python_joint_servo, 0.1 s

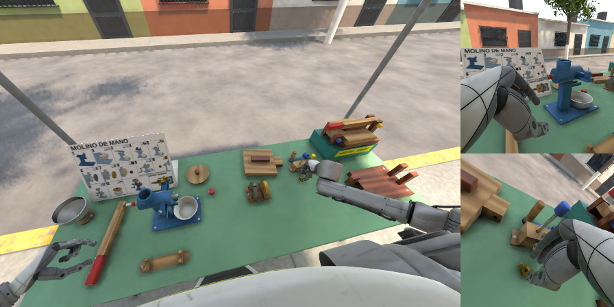R joints 0 66 -39 106 12 -50 81, 497 -506 49, -1 -1 -100, 91 -41 0, 22, tips 15 32 134, 25 70 136, 7 70 135, -11 44 71. L joints -41 44 25 120 116 -51 -34, 305 422 162, 17 -67 -72, -93 13 -34, 20, tips 14 -25 134, 17 -76 135, 7 -47 80, -10 -43 71. Torso joints 822. Base. Head -12 49. Camera 128 -16 758, 64 -13 -75, -20 -98 0
right.servo_j([0.004, 1.160, -0.680, 1.848, 0.202, -0.878, 1.406])
right.gripper.move(0.022)
right.move_thumb(0.015, 0.032, 0.134)
right.move_index(0.025, 0.070, 0.136)
right.move_middle(0.007, 0.070, 0.135)
right.move_ring(-0.011, 0.044, 0.071)
left.servo_j([-0.721, 0.766, 0.433, 2.086, 2.033, -0.892, -0.590])
left.gripper.move(0.020)
left.move_thumb(0.014, -0.025, 0.134)
left.move_index(0.017, -0.076, 0.135)
left.move_middle(0.007, -0.047, 0.080)
left.move_ring(-0.010, -0.043, 0.071)
torso.move(0.822)
base.move(0.000, 0.000, 0.000)
head.move(-0.201, 0.852)

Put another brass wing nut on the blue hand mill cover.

right.servo_j([-0.006, 1.127, -0.679, 1.805, 0.170, -0.842, 1.408])
right.move_thumb(0.015, 0.031, 0.134)
right.move_index(0.025, 0.070, 0.135)
left.move_index(0.016, -0.075, 0.135)
left.move_ring(-0.011, -0.043, 0.071)
head.move(-0.200, 0.853)
